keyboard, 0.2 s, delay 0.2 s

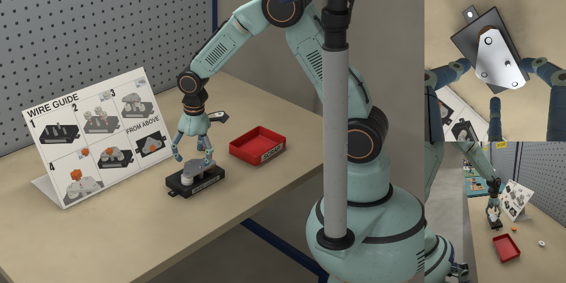R -57 949 1435, 0 100 0, -30 0 -95, 76, tips 0 -46 147, 40 23 146, -40 23 147. Base. Camera 1046, 0 53 85, 100 1 0

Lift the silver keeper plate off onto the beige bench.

> f10
